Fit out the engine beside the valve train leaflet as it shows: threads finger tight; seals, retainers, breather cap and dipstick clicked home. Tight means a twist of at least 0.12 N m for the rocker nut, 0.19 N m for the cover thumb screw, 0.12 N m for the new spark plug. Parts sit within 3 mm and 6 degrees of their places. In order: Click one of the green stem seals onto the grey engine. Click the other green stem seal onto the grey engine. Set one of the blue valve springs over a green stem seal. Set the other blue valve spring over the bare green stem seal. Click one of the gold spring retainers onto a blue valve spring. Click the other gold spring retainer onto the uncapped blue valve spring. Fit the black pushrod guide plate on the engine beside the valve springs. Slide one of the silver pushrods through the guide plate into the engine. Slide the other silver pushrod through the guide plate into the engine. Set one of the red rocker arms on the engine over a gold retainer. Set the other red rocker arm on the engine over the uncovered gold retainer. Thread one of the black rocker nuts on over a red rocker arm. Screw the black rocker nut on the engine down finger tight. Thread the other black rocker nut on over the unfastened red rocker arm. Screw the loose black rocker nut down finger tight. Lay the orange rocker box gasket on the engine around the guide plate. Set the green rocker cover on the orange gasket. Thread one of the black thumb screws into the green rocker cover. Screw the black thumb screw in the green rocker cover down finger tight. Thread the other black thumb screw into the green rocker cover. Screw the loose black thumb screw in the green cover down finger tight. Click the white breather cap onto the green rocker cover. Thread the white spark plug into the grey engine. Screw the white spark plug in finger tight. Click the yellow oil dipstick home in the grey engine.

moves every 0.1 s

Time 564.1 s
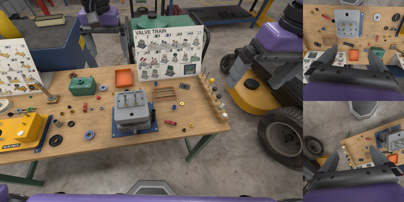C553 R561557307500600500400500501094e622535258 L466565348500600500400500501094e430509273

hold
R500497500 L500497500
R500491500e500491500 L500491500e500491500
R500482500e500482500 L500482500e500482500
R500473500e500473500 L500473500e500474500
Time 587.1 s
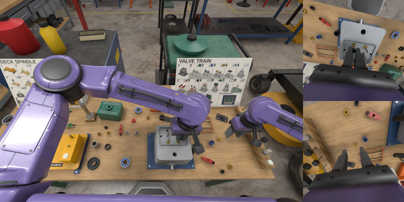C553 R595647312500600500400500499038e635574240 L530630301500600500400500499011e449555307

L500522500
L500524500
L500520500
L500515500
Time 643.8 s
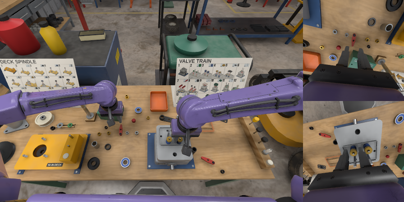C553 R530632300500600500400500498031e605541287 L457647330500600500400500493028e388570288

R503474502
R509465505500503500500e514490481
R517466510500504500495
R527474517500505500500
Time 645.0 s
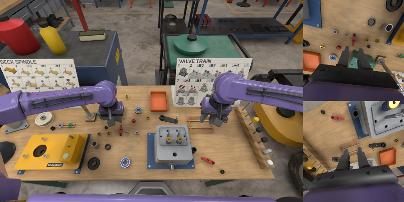C553 R562630322499600500402499518026e625552270 L457647330500600500400500493028e388571288

R557531536500510499500
R558531536500510499500e505517498
R557531537501510499500e503515501
R557531537501510499500e500515506
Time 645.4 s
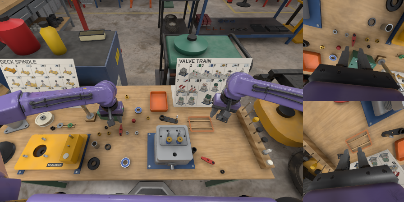C553 R580639333499600499404500528026e626557269 L457647329500600500400500493028e388571288

R557532536501509499500e497514511
R556533536500508499500
R554536535501508500500
R551541533501507499500
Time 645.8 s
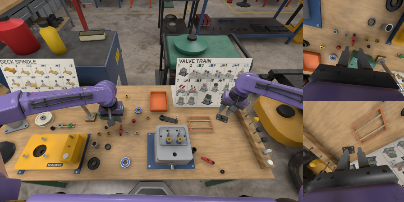C553 R597649344499600499407500537026e625561273 L457647330500600500400500493028e388571288

R543543528501507499500
R531543520501505499500
R519536513501504499500
R509528507
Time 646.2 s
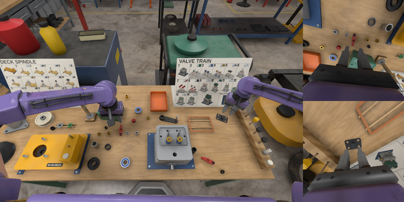C553 R608662352500600499410500543026e621566280 L457647329500600500400500493028e388570288

R503518503
R500511501
R500506500501500500500
R500503500
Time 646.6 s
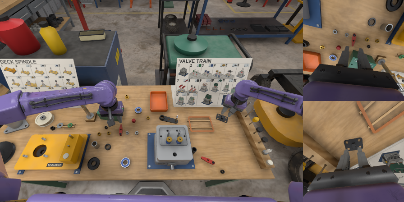C553 R609667352500600500410500544026e620568282 L457647330500600500400500493028e388571288

hold
hold
hold
R499507500e500507501
R499515501
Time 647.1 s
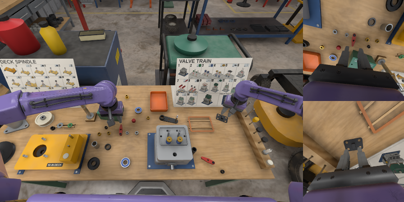C553 R609667353500600500410500544026e620568282 L457647330500600500400500493028e388571288

R499522501
R499523500
R499519500
R499513500
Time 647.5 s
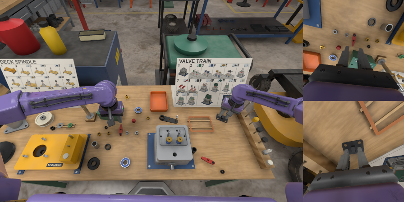C553 R609674353500600500410500544026e618572284 L457647329500600500400500493028e388570288

hold
hold
hold
R500500500500500500474
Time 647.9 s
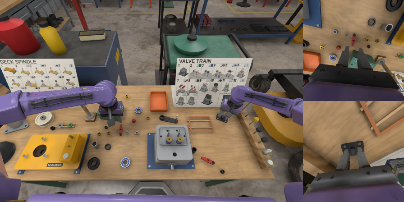C553 R609676353500600500410500544026e618573284 L457647330500600500400500493028e388571288

hold
hold
hold
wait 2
R498489499500499500500
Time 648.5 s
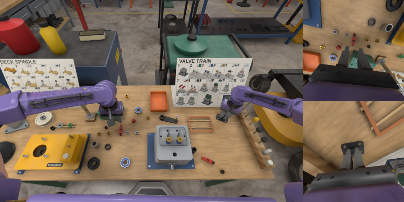C553 R609676353500600500410500544011e618573284 L457647330500600500400500493028e388570288

R495478497500498500500
R485462493500496500500
R473452487500495500500e513475482
R461447481500494500500e514476479
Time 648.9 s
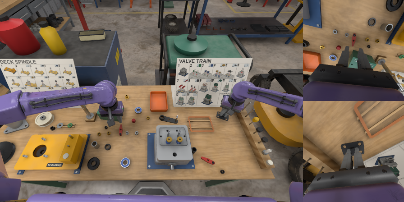C553 R604665350500600501408500540011e620568281 L457647329500600500400500493028e388571288

R453447477499493500500
R448449475499493500500
R445451474499493500500
R443453473499492500500
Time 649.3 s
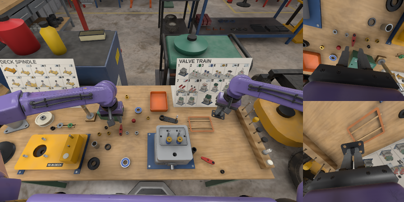C553 R588649343500600501406500533011e623560275 L457647329500600500400500493028e388571288

R442454472499491500500e499481495
R441456471499491500500e496479498
R441457470499490500500e493479502
R439459470499490500500e489476506
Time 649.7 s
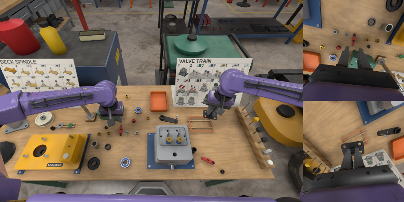C553 R570635334500600501403500524011e623554274 L457647330500600500400500493028e388571288

R438461470499490500500e485475510
R437463470499490500500
R437464469499490500500
R436467468500490501500
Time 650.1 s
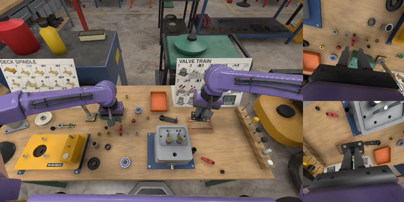C553 R551624325501600500401501513011e617545277 L457647329500600500400500493028e388571288

R435470468500491501500e468472518
R435476468500491501500e464475520
R439483470499491500500e462479521
R451496476499492500500
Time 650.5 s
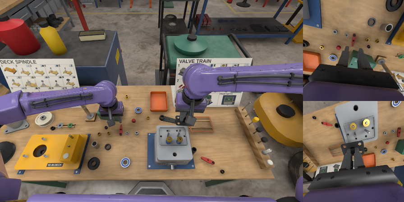C553 R532616316501600501400501503011e606537283 L457647330500600500400500493028e388570288

R465507483499494501500
R480513490499496501500
R490514495
R496510498
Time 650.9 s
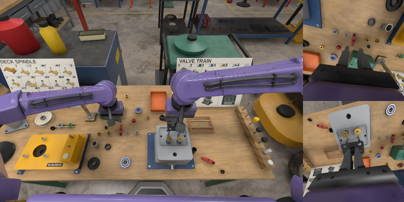C553 R525620312500600500400500499011e600535288 L457647329500600500400500493028e388570288

R499507499
hold
hold
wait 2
R500501500
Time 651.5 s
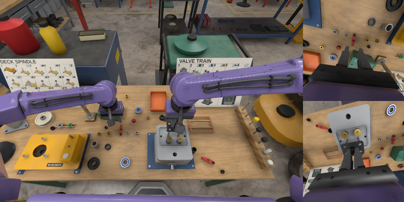C553 R525621312500600500400500499011e599536288 L457647330500600500400500493028e388570288

R500503500
R499505500
R500506500
R500506500
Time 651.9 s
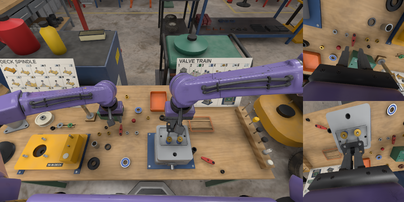C553 R525623312500600500400500499011e599536289 L457647329500600500400500493028e388570288

R500505500
R500504499
hold
hold
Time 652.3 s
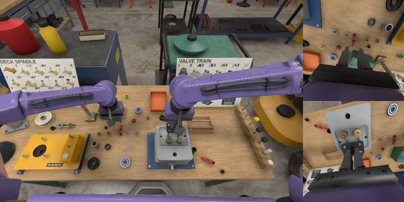C553 R524624312500600500400500499011e599537289 L457647330500600500400500493028e388570288

hold
hold
R500507500e501506504
R500515500
R500524500
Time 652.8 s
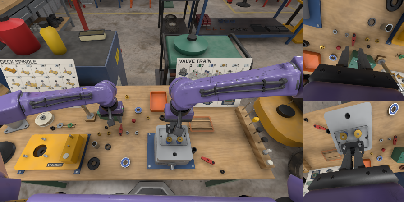C553 R524627312500600500400500499011e599538290 L457647330500600500400500493028e388571288

R500528500
R500529500
R500526500e497513509
R500521500e498512507
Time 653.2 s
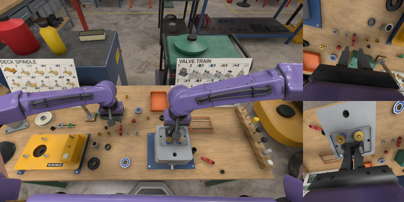C553 R524636312500600500400500499011e597542293 L457647329500600500400500493028e388571288

R500514499
R500509500
R500505500
hold
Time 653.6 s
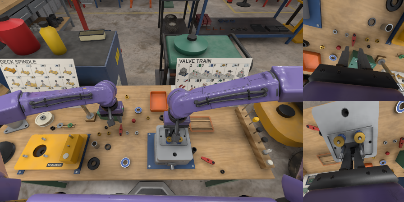C553 R524638312500600500400500499011e597544295 L457647330500600500400500493028e388570288

hold
hold
R500502499500500500510
R500502499500500500509
hold
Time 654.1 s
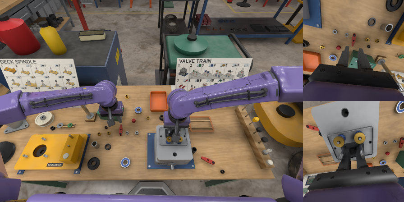C553 R524639312500600500400500499020e596544295 L457647330500600500400500493028e388571288

R500500500
R500494500
R500484500
R500471500
R500460500e508483486
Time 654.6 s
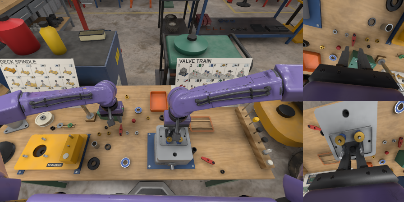C553 R524635312500600500400500499020e597542293 L457647329500600500400500493028e388570288

R502456500e510483484
R506458501e512485483
R516466505500500500504e518490481
R532476510e528499477
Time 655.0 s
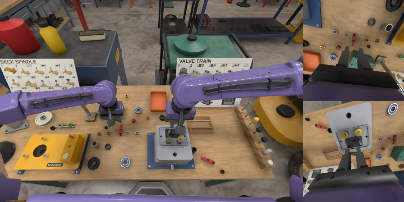C553 R526622313500600500400500499023e601537288 L457647330500600500400500493028e388571288

R547485515e537509473
R561494519e543517469
R568501521e544523466
R572505522e541526465
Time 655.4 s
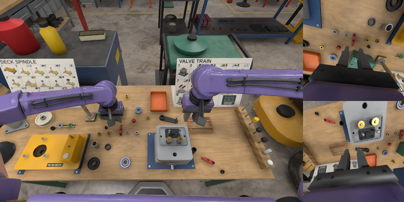C553 R542619318499600500400499499024e614541279 L457647330500600500400500493028e388571288

R573508522e536528466
R573509523e532528467
R573510523e527528470
R574511523e522526472
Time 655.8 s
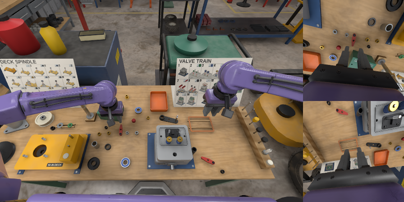C553 R564621325499600500400499499024e625550268 L457647330500600500400500493028e388571288

R574511522e518524475
R574511523e514521479
R574511523e510518484
R574511523e507515489
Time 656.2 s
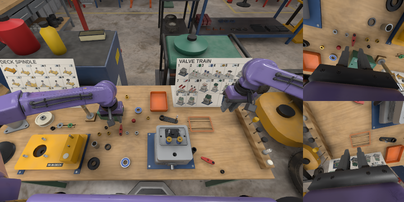C553 R587624333499600500400499499024e630557261 L457647330500600500400500493028e388571288

R574511523
R574510523
R574511523
R574512523
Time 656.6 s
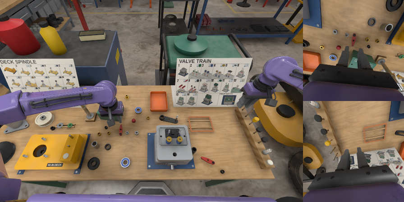C553 R610627340499600500400499499024e631560260 L457647330500600500400500493028e388571288

R573515522
R572518522
R563522520
R550527516e492510522
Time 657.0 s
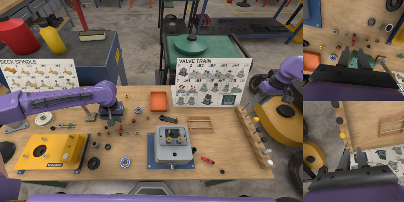C553 R631632347499600500400499499024e629560265 L457647330500600500400500493028e388571288

R533527511
R518523506
R508516503
R502510501
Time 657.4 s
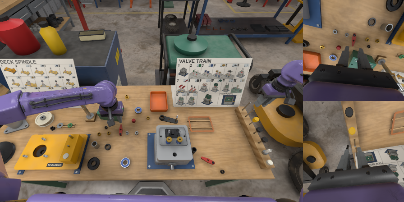C553 R639640349499600500400499499024e627563269 L457647329500600500400500493028e388571288

hold
hold
hold
hold
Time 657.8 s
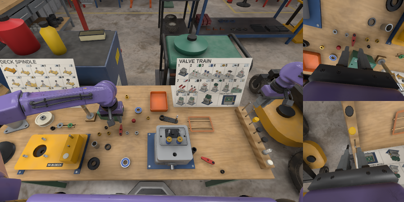C553 R640641350500600500400500499024e627564269 L457647330500600500400500493028e388571288

hold
R497509498
R494518496
R494527496
R496529497
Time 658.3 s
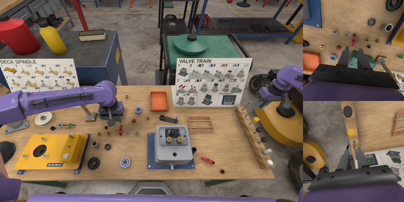C553 R638645349500600500400500499024e627565270 L457647330500600500400500493028e388571288

R498524498
R499516499
hold
hold
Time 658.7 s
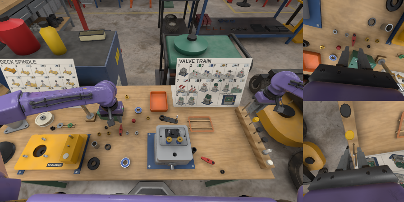C553 R638651348500600500400500499024e627566271 L457647329500600500400500493028e388571288

R500501500
R500500500500500500476
hold
hold
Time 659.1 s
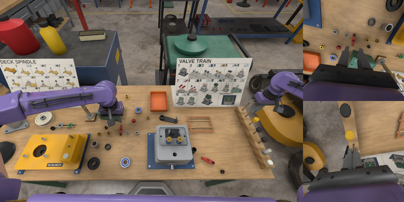C553 R638652348500600500400500499005e627566271 L457647330500600500400500493028e388571288

hold
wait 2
R500489500
R500478500
R500464500
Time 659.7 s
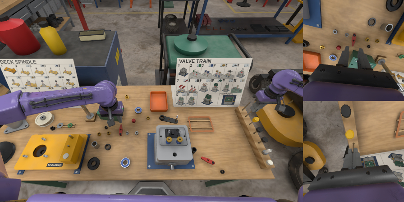C553 R638648348500600500400500499004e627565270 L457647329500600500400500493028e388571288

R499456499
R492455497
R482459495e506493485
R466464490e507494482
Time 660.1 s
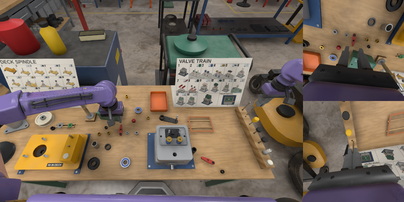C553 R635635348500600501400500499004e628562266 L457647330500600500400500493028e388571288

R451468486
R439471482
R432475479
R429478478
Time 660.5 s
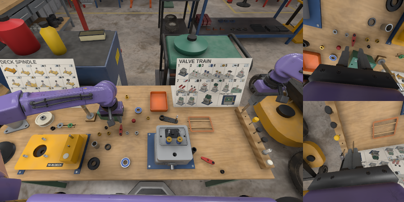C553 R617626342500600501400500499004e631560260 L457647330500600500400500493028e388571288

R428481478
R427482478e498492501
R427483478
R426483478
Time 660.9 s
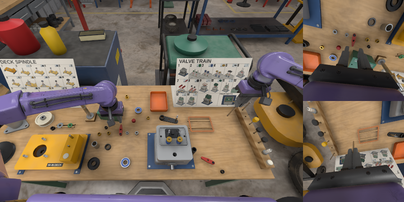C553 R595620336500600501400500499004e630557260 L457647330500600500400500493028e388571288

R426483478
R426483478
R426483478e483475522
R426483478e479473524
